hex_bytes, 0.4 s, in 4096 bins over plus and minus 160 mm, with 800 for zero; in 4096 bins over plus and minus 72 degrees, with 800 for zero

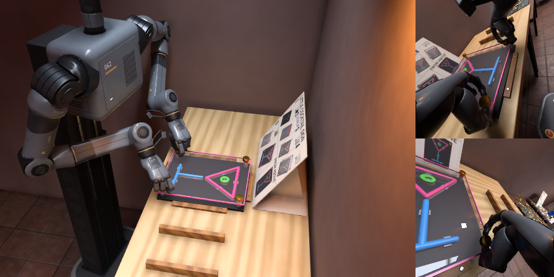R -153 967 1009, 1 100 1, 56 0 -83, 8, tips 15 29 107, 26 65 109, 6 44 67, -13 40 59. L -107 969 1226, 0 100 0, -59 0 81, 9, tips 18 -28 108, 25 -64 109, 6 -44 65, -13 -42 58. Base. Camera 1006, 1 59 81, 100 -1 0

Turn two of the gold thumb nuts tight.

80D7EF7FF7FE8029A3FFF8008008008008008008008077EB7FF80B7F38067EF8008047FF9A9FFF7FD82881580C7D88148007F37F57FF7F47EC800800800
